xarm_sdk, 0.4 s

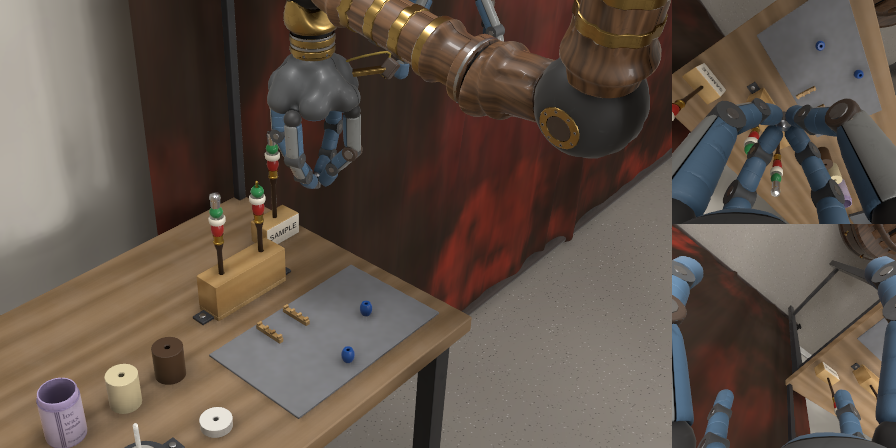R 659 -231 278, 0 0 -100, 0 100 0, 195, tips 0 -110 179, 109 0 179, 0 109 179, -109 0 179. L 590 127 215, 0 -1 -100, -94 -33 1, 12, tips 0 16 178, 16 0 179, 0 -16 178, -15 0 179. Camera -236 864 852, 61 -57 -55, -68 -73 0
right.set_servo_cartesian([659.2, -230.9, 277.7, -180.0, -0.1, 180.0])
right.set_gripper_position(850)
right.move_thumb(0.0, -109.6, 178.9)
right.move_index(109.4, 0.0, 179.0)
right.move_middle(0.0, 109.4, 179.0)
right.move_ring(-109.4, 0.0, 179.0)
left.set_servo_cartesian([589.7, 126.6, 215.5, 179.6, -0.5, -70.9])
left.set_gripper_position(54)
left.move_thumb(0.0, 16.2, 178.0)
left.move_index(16.5, 0.5, 178.9)
left.move_middle(-0.1, -15.7, 178.5)
left.move_ring(-14.9, 0.4, 178.6)

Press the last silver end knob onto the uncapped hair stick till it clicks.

right.set_servo_cartesian([659.7, -230.7, 277.4, -179.9, -0.1, 180.0])
left.set_servo_cartesian([657.7, 162.9, 244.7, 180.1, -0.1, -70.8])
left.set_gripper_position(0)
left.move_thumb(0.0, 13.1, 175.9)
left.move_index(10.2, 0.1, 176.0)
left.move_middle(0.1, -9.4, 174.9)
left.move_ring(-8.5, 0.2, 175.1)
